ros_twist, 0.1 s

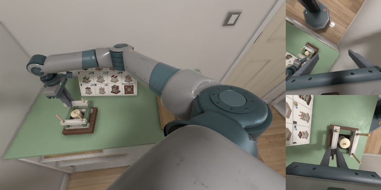R 691 -52 926, 0 0 -100, -75 67 0, 21. L 562 291 1240, 0 0 -100, 0 100 0, 128. Base. Head -46 50. Camera 110 -54 1485, 44 -46 -77, -72 -70 0

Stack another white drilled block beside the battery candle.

right_twist: {linear: {x: -0.001, y: 0.003, z: -0.056}, angular: {x: 0.00, y: 0.00, z: 0.00}}
right_gripper: {position: 0.000}
left_twist: {linear: {x: 0.000, y: 0.000, z: 0.000}, angular: {x: 0.00, y: 0.00, z: 0.00}}
left_gripper: {position: 0.128}
cmd_vel: {linear: {x: 0.000, y: 0.000}, angular: {z: 0.00}}
head: {pan: 0.00, tilt: 0.00}
